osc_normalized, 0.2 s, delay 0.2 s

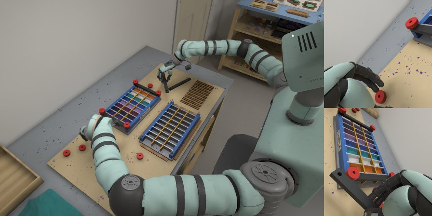R 604 -196 100, 0 0 -100, 76 65 0, 12, tips 13 26 105, 21 50 106, 5 50 106. L 655 278 74, 1 1 -100, -100 -1 -1, 36, tips 13 -15 105, 20 -64 105, 6 -64 105. Base. Camera 195 530 784, 34 -59 -73, -84 -54 5

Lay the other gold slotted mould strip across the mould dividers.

[-0.170, 0.070, 0.000, 0.003, 0.004, 0.228, 1.00, 0.000, 0.000, 0.000, 0.000, 0.000, 0.000, 0.000, 0.000, 0.000, 0.163, 0.194, -0.043, -0.004, 0.001, 0.000, 0.11, 0.000, 0.000, 0.000, 0.000, 0.000, 0.000, 0.000, 0.000, 0.000, 0.000, 0.000, 0.000]
